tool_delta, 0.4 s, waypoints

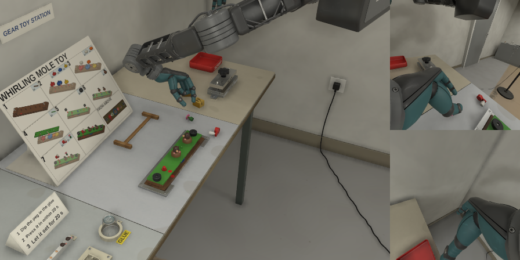R 95 662 1745, -20 95 -25, -13 22 97, 72, tips 15 -12 123, 16 105 124, 6 44 75, -10 40 66. L -15 784 1228, 43 75 -51, -77 0 -64, 13, tips 15 -27 124, 15 -67 126, 7 -43 74, -10 -40 66. Base. Camera 862, 1 59 80, 100 -1 0

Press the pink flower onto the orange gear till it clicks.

R500500500500500500499t500500500i500500500m500500500r500500500 L477498521516497482501t500500500i500500500m500500500r500500500 B500500500
